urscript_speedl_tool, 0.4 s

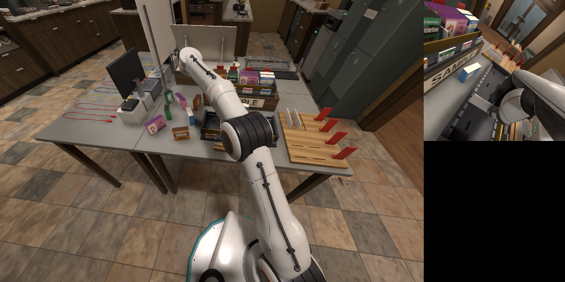R 54 492 599, 2 100 -2, 99 -2 -14, 0, tips 21 56 177, 34 76 179, 9 77 178, -14 61 79, -31 60 72. Base. Camera 581, 0 77 63, 100 0 0

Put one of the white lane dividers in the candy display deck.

speedl(in_tool([-0.002, 0.007, 0.012, 0.00, 0.03, 0.04]), a=5)
rq_move(255)
set_thumb([0.000, 0.000, 0.000])
set_index([0.000, 0.000, 0.000])
set_middle([0.000, 0.000, 0.000])
set_ring([0.000, 0.000, 0.000])
set_little([0.000, 0.000, 0.000])
set_base([0.000, 0.000, 0.000])
